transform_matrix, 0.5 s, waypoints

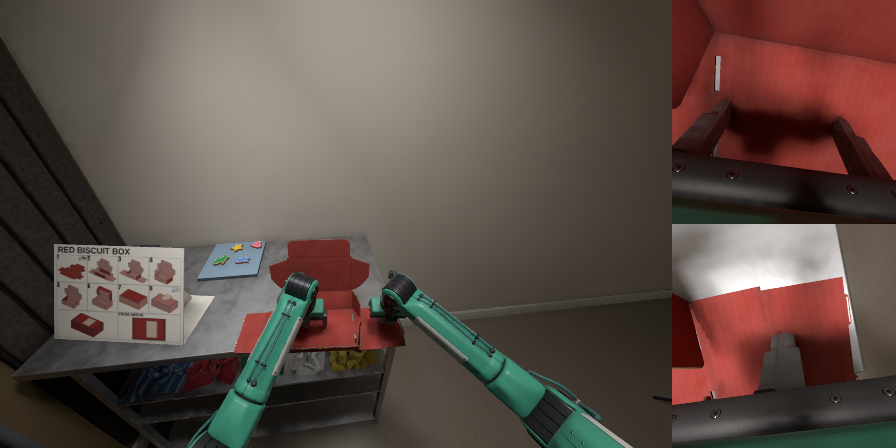R 598 -212 877, 28 5 -96, -8 -99 -8, 0. L 603 34 876, 14 -1 -99, -8 -100 0, 99. Base. Camera 139 -10 1545, 85 -9 -52, -11 -99 0
right matrix: 0.956 -0.081 0.283 0.598 -0.100 -0.994 0.053 -0.212 0.277 -0.079 -0.958 0.877; gripper: 0.000
left matrix: 0.987 -0.077 0.141 0.603 -0.077 -0.997 -0.010 0.034 0.141 -0.001 -0.990 0.876; gripper: 0.099
base: 0.000 0.000 0.000

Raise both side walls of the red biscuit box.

right matrix: 0.961 -0.009 0.276 0.608 -0.029 -0.997 0.070 -0.211 0.275 -0.075 -0.959 0.871
left matrix: 0.991 -0.004 0.133 0.591 -0.006 -1.000 0.012 0.036 0.133 -0.013 -0.991 0.866; gripper: 0.100
base: 0.001 0.000 0.001
